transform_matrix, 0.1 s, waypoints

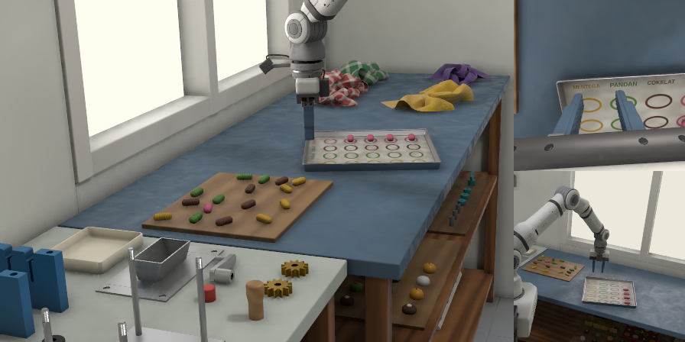R 511 -438 71, 0 0 -100, -7 -100 0, 41. Base. Camera 609 1238 490, 1 -96 -29, -100 0 -5
matrix: 0.997 -0.071 -0.004 0.511 -0.071 -0.997 -0.002 -0.438 -0.004 0.002 -1.000 0.071; gripper: 0.041
base: 0.000 0.000 0.000

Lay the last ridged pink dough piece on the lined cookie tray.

matrix: 0.996 -0.094 -0.001 0.562 -0.094 -0.996 0.002 -0.368 -0.001 -0.002 -1.000 0.071
base: -0.001 0.000 0.000
